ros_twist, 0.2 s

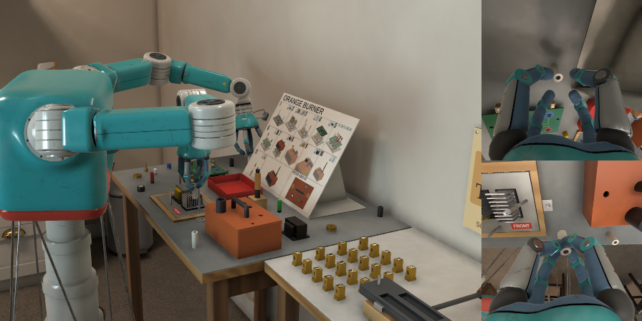R 340 -43 118, 0 0 -100, -50 -87 0, 8, tips 0 -4 120, 8 0 122, 0 17 124, -9 0 122. L 562 414 65, 12 -22 -97, 94 -28 18, 34, tips 0 24 123, 24 0 123, 0 -24 123, -24 0 123. Base. Camera 238 -1510 638, 14 94 -30, 99 -15 0

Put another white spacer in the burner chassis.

right_twist: {linear: {x: 0.043, y: 0.191, z: 0.103}, angular: {x: -0.03, y: -0.04, z: 0.12}}
right_gripper: {position: 0.000}
right_thumb: {thumb_x: 0.000, thumb_y: -0.007, thumb_z: 0.007}
right_index: {index_x: 0.000, index_y: 0.000, index_z: 0.000}
right_middle: {middle_x: 0.000, middle_y: 0.000, middle_z: 0.000}
right_ring: {ring_x: -0.004, ring_y: 0.005, ring_z: 0.009}
left_twist: {linear: {x: 0.000, y: 0.000, z: 0.000}, angular: {x: 0.00, y: 0.00, z: 0.00}}
left_gripper: {position: 0.034}
left_thumb: {thumb_x: 0.000, thumb_y: 0.000, thumb_z: 0.000}
left_index: {index_x: 0.000, index_y: 0.000, index_z: 0.000}
left_middle: {middle_x: 0.000, middle_y: 0.000, middle_z: 0.000}
left_ring: {ring_x: 0.000, ring_y: 0.000, ring_z: 0.000}
cmd_vel: {linear: {x: 0.000, y: 0.000}, angular: {z: 0.00}}
